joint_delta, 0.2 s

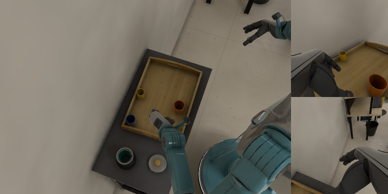R joints 8 18 -13 143 10 -101 105, 411 -169 278, 43 66 -62, 52 -74 -42, 96, tips 15 -12 123, 21 106 124, 4 106 125. L joints -11 49 -15 117 -156 39 -114, 400 268 112, 16 -49 -86, -95 -31 0, 38, tips 15 -10 124, 15 -83 125, 6 -44 74. Torso joints 405. Base. Camera 91 559 1284, 34 -22 -92, -62 -78 -4

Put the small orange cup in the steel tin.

R501500500501501499500500 L557476444498518520449499t500500500i500500500m500500500 B500500500
